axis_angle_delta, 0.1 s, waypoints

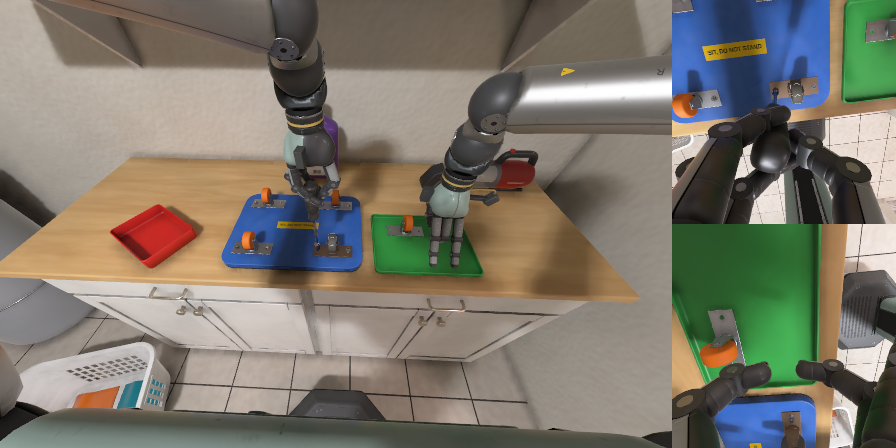R 505 -221 121, 0 1 -100, -100 1 0, 20, tips 0 -20 129, 23 100 132, 0 18 131, -23 101 131. L 505 58 233, 4 -4 -100, -20 -98 3, 24, tips 0 10 144, 23 -4 147, 0 -31 146, -23 10 141. Base. Camera 133 2 542, 68 3 -73, 4 -100 0

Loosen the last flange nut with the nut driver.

right position: 0.1 0.0 0.0; rotation: 0.94 -0.32 -0.13 0.3; gripper: 1.9; thumb: 0.0 0.0 -0.1; index: 0.0 0.4 -0.4; middle: 0.0 0.0 0.0; ring: 0.0 0.3 -0.3
left position: 0.4 0.0 -0.5; rotation: -0.03 0.02 1.00 19.3; gripper: 0.9; thumb: 0.0 -1.6 -0.8; index: 0.0 0.1 0.0; middle: 0.0 2.4 -0.7; ring: 0.0 0.0 0.1
base: 0.0 0.0 0.0
